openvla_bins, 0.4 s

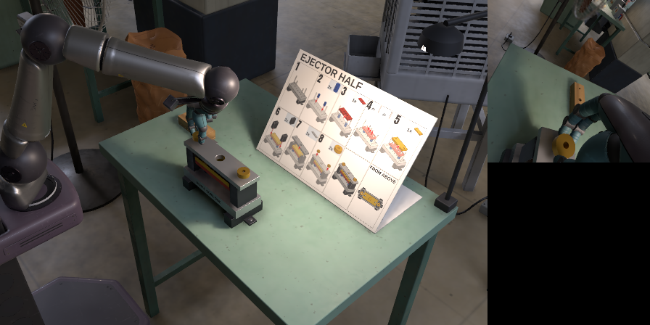R -110 -68 1282, -3 76 65, -38 -61 70, 20, tips 16 29 124, 24 65 125, 6 64 125, -10 42 56, -22 42 51. Base. Camera 918, 0 -77 -64

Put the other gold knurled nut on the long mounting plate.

127 128 127 128 224 209 15 128 128 128 128 128 128 128 128 128 128 128 128 128 128 128 128 128 128
